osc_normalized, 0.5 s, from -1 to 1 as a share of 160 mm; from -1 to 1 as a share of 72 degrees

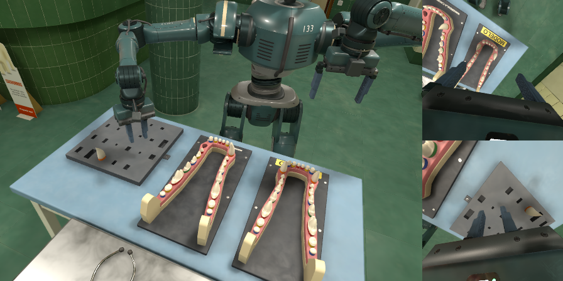R 406 -451 101, 0 1 -100, 60 -80 -1, 34. L 416 100 320, 0 0 -100, 0 100 0, 110. Base. Camera 1074 -199 677, -76 -2 -64, -8 99 6

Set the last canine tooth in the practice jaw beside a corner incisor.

[0.075, -0.623, -0.119, -0.001, 0.001, -0.576, 0.38, 0.000, 0.000, 0.000, 0.000, 0.000, 0.000, -1.00, 0.000, 0.000, 0.000]
